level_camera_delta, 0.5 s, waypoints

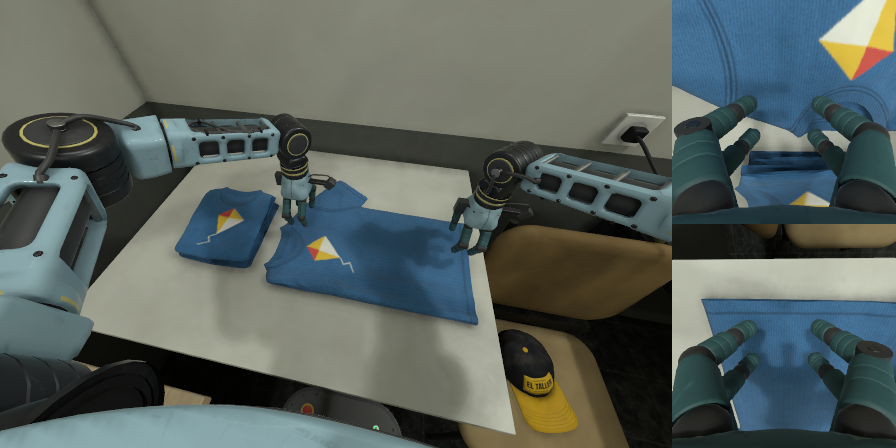R 305 499 349, 0 100 -1, -20 -1 -98, 49, tips 18 -32 131, 19 32 131, -19 33 131, -19 -33 131. L -90 499 434, 0 100 -1, -20 -1 -98, 49, tips 19 33 131, 19 -32 131, -19 -32 131, -19 33 131. Base. Head 11 52. Camera 1355, 0 79 62, 100 0 0

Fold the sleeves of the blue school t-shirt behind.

R504519513501500500499t500499500i500501501m500500500r500500500 L504520513501500500499t500500500i500500500m500500500r500500500 B500500500
